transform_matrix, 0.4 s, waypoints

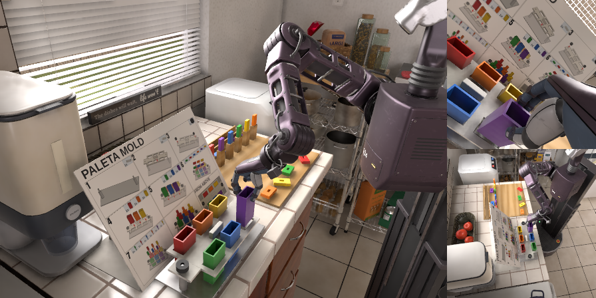R 425 62 147, 0 0 -100, 87 -50 0, 21, tips 13 22 104, 20 56 105, 5 56 105, -9 36 47, -18 35 42. Base. Camera 473 739 643, 2 -88 -48, -100 -4 3
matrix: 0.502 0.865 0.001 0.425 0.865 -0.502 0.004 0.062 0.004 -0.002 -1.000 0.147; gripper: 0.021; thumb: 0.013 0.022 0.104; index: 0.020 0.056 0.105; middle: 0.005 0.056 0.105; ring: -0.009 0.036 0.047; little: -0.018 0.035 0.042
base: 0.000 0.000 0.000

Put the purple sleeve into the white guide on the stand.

matrix: 0.501 0.865 0.002 0.426 0.865 -0.501 0.004 0.061 0.005 -0.001 -1.000 0.135; gripper: 0.007; thumb: 0.015 0.043 0.097; index: 0.019 0.045 0.102; middle: 0.004 0.046 0.101; little: -0.018 0.036 0.042
